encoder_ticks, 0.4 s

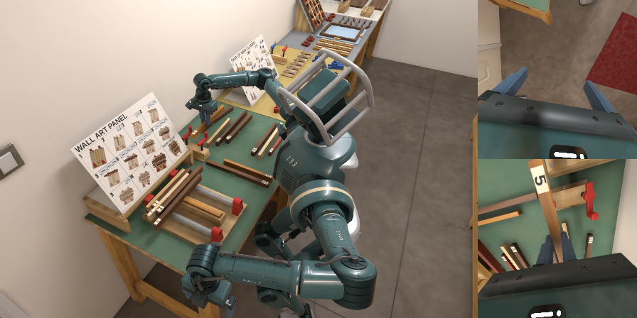R joints 101 71 -91 98 -86 99 -35, 440 -404 180, 0 -1 -100, 88 -48 0, 16. L joints -2 117 3 104 117 -84 79, 370 448 230, 0 -1 -100, -90 43 0, 110. Torso joints 324. Base. Camera 302 796 1059, -1 -73 -68, -100 1 1
3197,2860,1011,3158,1072,3175,1654,16,2025,3384,2077,3234,3379,1096,2942,110,324,0,0,2048

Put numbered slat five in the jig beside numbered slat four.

3167,2721,1045,3247,1099,3160,1882,0,2025,3383,2076,3235,3378,1097,2942,110,325,0,0,2048
